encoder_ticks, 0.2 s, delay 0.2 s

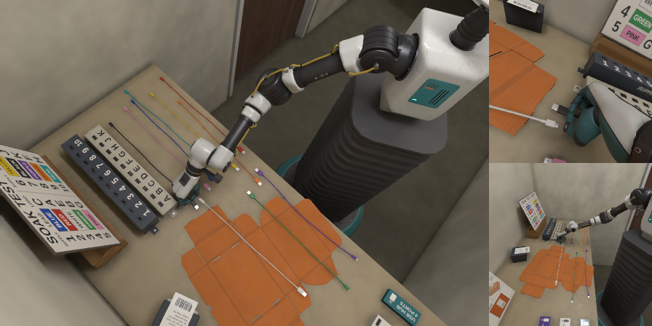R joints 0 46 64 50 -33 21, 395 -613 818, 14 19 -97, 80 -60 0, 0, tips 18 38 105, 19 53 107, 7 43 69, -10 41 62, -21 40 56. Torso joints 458. Base. Camera 748 -460 2041, -41 0 -91, -23 97 11
2045,2574,2771,2615,1676,2292,0,18,38,105,19,53,107,7,43,69,-10,41,62,-21,40,56,458,0,0,2048

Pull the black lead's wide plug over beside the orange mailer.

1982,2633,2867,2604,1657,2392,0,18,40,105,19,51,106,7,44,67,-11,42,59,-21,41,53,458,0,0,2048
